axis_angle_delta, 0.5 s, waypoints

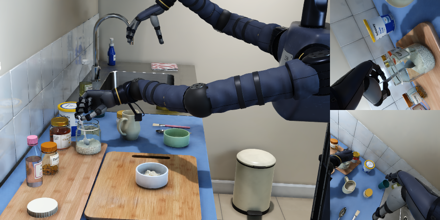R 572 -272 347, 0 0 -100, 100 0 0, 96, tips 15 -12 123, 21 106 124, 4 106 125, -13 107 122, -28 104 102. L 763 26 134, 59 73 -34, -75 65 8, 0, tips 18 -35 107, 19 -55 108, 6 -44 64, -10 -42 58, -21 -41 52. Camera 465 1386 631, 1 -95 -32, -100 -3 4

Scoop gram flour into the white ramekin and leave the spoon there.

right position: 0.0 0.0 0.0
left position: -0.1 -0.1 -1.0; rotation: -0.84 0.54 0.01 9.9; gripper: 0.0; thumb: -0.1 -0.4 -0.2; index: 0.1 0.4 -0.2; middle: 0.0 0.0 0.0; ring: 0.0 0.0 0.0; little: 0.0 0.0 0.0
